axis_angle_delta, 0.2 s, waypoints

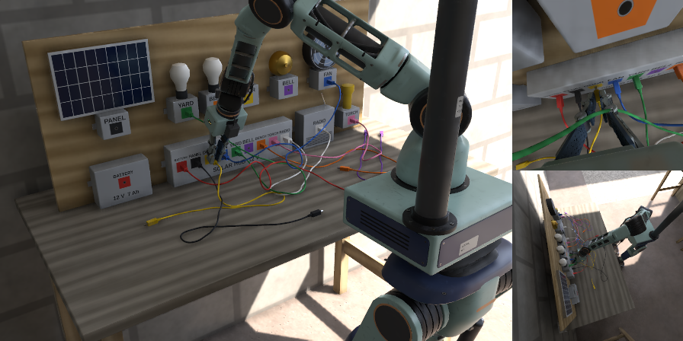R 655 137 81, 48 0 -88, -1 -100 -1, 11. Base. Camera -566 803 684, 75 -50 -43, -56 -83 -3

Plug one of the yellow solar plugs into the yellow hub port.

position: 2.1 0.0 0.0; rotation: -0.12 -0.99 -0.12 1.4; gripper: 0.0
